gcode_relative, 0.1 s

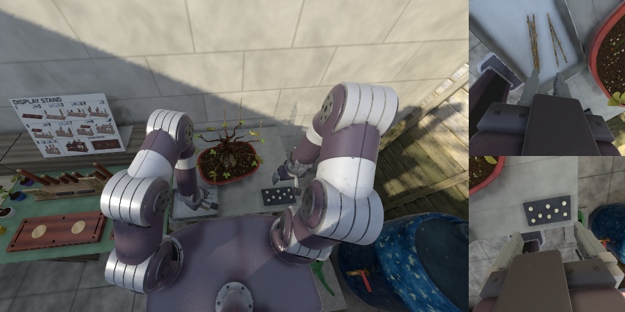R 302 -283 209, 12 -5 -99, -1 -100 5, 94. L 303 97 100, 21 -7 -97, 69 -69 20, 29. Base. Camera 12 -12 889, 55 -8 -83, -15 -99 0

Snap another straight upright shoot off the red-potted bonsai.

T2 G91 G1 X4.4 Y-4.1 Z15.6 A0.5 B-1.8 C-3.6 S29.2
